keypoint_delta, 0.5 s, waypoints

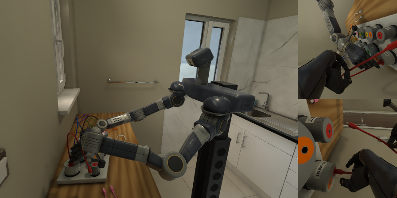R -375 557 767, -74 58 -34, 32 -14 -94, 20, tips 16 23 124, 15 71 125, 7 44 73, -10 40 66, -21 39 59. L -312 432 709, -84 47 29, -32 0 -95, 0, tips 17 -43 107, 18 -56 109, 6 -45 63, -10 -43 56, -22 -42 51. Base. Camera 1504, 2 26 97, 100 -6 0

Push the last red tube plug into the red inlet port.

R534483514501498498498500507t500500500i499499500m500500501r500500500l500500500 L500499503500503497499503497t506475477i506526479m500500500r500500500l500500500 B500499500
